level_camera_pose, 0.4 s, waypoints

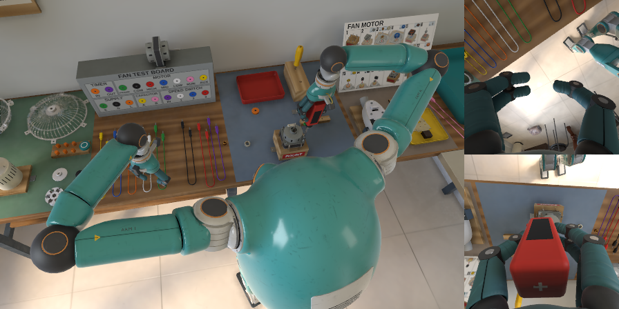R 267 814 657, -3 100 -2, -96 -3 -26, 35, tips 0 -27 145, 12 25 146, -12 26 146. L -258 865 438, 1 100 -1, 90 -1 -44, 32, tips 0 25 130, 12 -24 131, -12 -24 131. Base. Camera 1068, -1 85 52, 100 1 0
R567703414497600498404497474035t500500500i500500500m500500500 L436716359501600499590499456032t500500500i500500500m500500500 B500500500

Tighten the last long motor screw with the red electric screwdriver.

R567704415497600498404497474020t500534485i500470487m500470487
